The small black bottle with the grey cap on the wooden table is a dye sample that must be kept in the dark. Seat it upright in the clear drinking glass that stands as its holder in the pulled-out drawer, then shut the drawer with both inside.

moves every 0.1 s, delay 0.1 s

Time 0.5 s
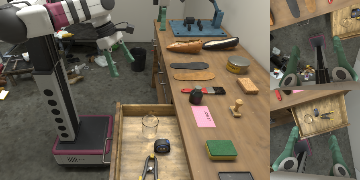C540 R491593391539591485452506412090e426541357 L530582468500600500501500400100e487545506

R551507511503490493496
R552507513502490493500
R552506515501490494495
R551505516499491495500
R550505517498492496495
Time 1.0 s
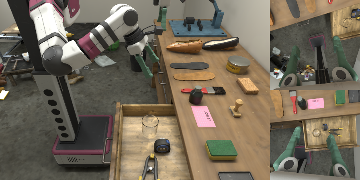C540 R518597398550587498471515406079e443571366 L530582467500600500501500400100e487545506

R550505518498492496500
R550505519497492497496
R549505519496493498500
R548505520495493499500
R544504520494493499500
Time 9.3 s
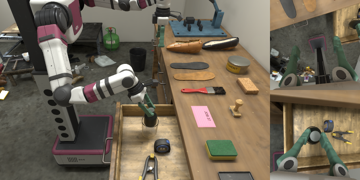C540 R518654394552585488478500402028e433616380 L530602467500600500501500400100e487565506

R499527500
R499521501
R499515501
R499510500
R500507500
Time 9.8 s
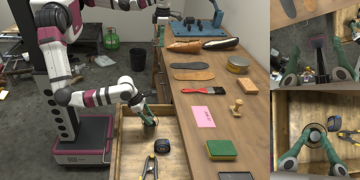C540 R517667394552585488478500402028e430621386 L530602467500600500501500400100e487565506

R500504500
hold
hold
R500503500500500501510
R500503500500500501508
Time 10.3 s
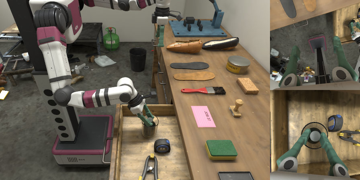C540 R517668394552584488478500402028e430622387 L529602468500600500501500400100e487565506

hold
hold
hold
hold
hold
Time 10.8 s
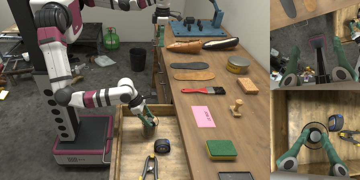C540 R517669394552585488478499402035e430622387 L530602468500600500501500400100e487566506

R500495500
R500487500
R498477500
R494472498500501500494
R480478492501506501500
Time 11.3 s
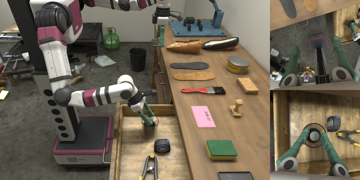C540 R517664394552585488478499402036e431620384 L530602468500600500501500400100e487565506

R465488485502511503488
R457495482503514504500
R454500481503515504483
R452502480502515505500
R452502480502515505491
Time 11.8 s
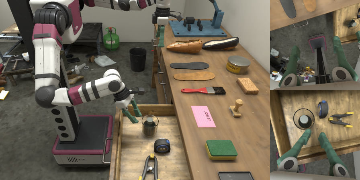C540 R499657387545587482459502409021e419610373 L530602467500600500501500400100e487565506

R452501481503515505500
R452501481503515505494
R452502480502515504500
R453503481502515504493
R457509483503514505500
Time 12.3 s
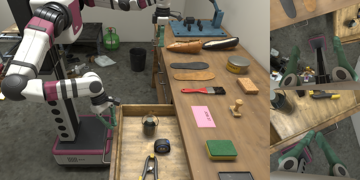C540 R472658376531592475435501424005e405590362 L530602468500600500501500400100e487565506

R463517486503513504500
R476528490501508503500
R488536495
R495538498
R498536500
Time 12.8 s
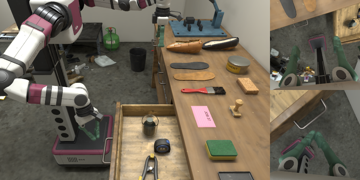C540 R456670369522594473423500437000e395590364 L530602468500600500501500400100e487565506

R500527501
R501516501
R500507500
hold
hold
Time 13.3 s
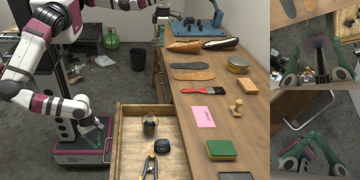C540 R456683369521594473423499436000e392603372 L530602468500600500501500400100e487565506

R503499500
R508500500
R513500501
R516500501
R520500500500499499500
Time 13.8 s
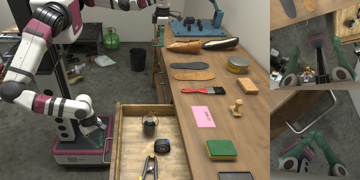C540 R459683369521594473423499437000e394605373 L530602468500600500501500400100e487565506

R524499500500498499500
R533499500499496499500
R540499500499495499500
R544499501499495498500 L502501500
R546499501499494498500 L502501501
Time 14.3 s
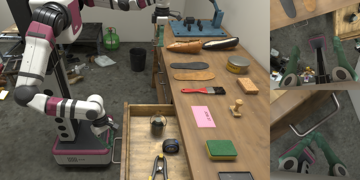C540 R473683369523594474426499433000e405611375 L529602467500600500501500400100e487566506

R546499502499494498500
R546498502499495498500
R545498502500495498500
R545498501499494498500
R545498501499494498500
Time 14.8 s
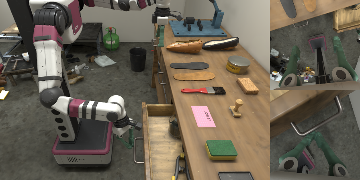C540 R496683370527593475433500426000e423617379 L530602468500600500501500400100e487566507

R545498502499495498500
R545498502499495498500
R545498502499494497500
R541498502499495497500
R535498502499496498500
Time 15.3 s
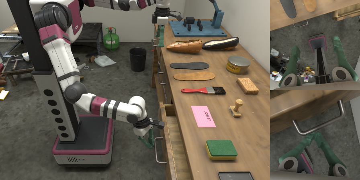C540 R519683370531592476441499419000e444616386 L530602468500600500501500400100e487565506

R527498501499497499500
R521498501
R516498501500499498500
R514498501500499498500
R512498501
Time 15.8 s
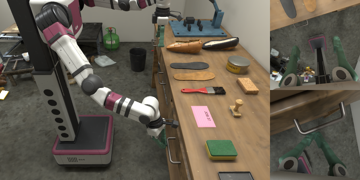C540 R532683370533592477444499417000e458612391 L530602468500600500501500400100e487565506

R510498501
R507498501
hold
hold
R500497500500500499511
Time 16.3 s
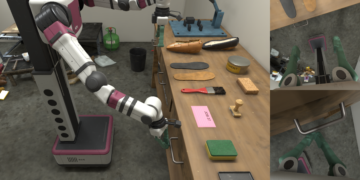C540 R534683370533592477445499417000e462610392 L529602467500600500501500400100e487565506

R493496500500500499540
R481494500 L500500500
R469491502500501500540
R462485504500501500540 L498499499
R458481505500500500540
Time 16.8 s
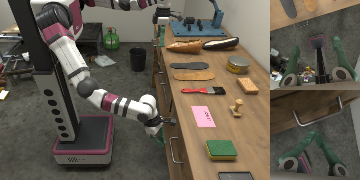C540 R528680371534591477445500417003e450614388 L530602468500600500501500400100e487565506

R460481506500500500540
R466483507501500501540
R476488506501500501540
R486493504500500501540
R493497502500500501540
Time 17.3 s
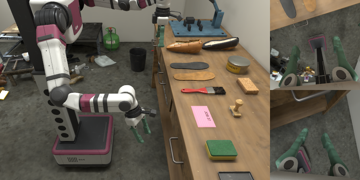C540 R508671374535591477445500417046e430615378 L530602468500600500501500400100e487565506

R498499500500500500540 L500500500
R500500500500500500536
hold
hold
hold
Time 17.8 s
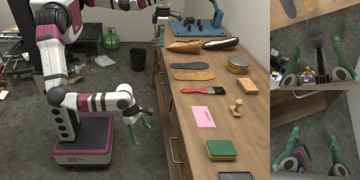C540 R507670375534591477445500417091e429614378 L530602468500600500501500400100e487565506

hold
hold
hold
hold
hold
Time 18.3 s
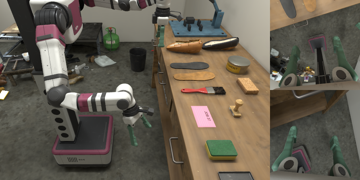C540 R507670375534591477445500417100e429614378 L530602468500600500501500400100e487565506

hold
hold
hold
hold
hold
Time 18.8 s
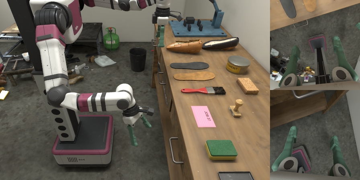C540 R507670375534591477445500417100e429614378 L530602468500600500501500400100e487565506

done
